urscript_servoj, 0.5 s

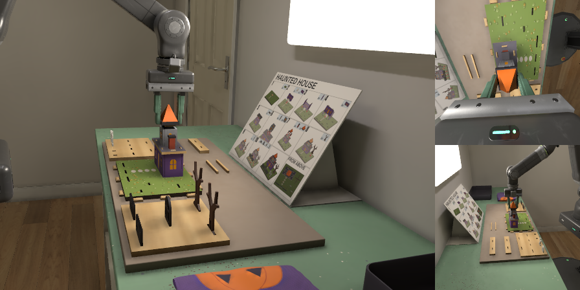R joints 9 37 87 3 57 89, 532 -135 159, -1 4 -100, -98 18 2, 43. Torso joints 477. Base. Camera 165 -1072 366, 46 85 -26, 88 -47 4
servoj([0.1652, 0.6541, 1.5123, 0.0495, 0.9899, 1.5584])
rq_move(155)
set_torso([0.477])
set_base([0.000, 0.000, 0.0000])

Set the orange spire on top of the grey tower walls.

servoj([0.1664, 0.6728, 1.5201, 0.0504, 0.9632, 1.5556])
rq_move(177)
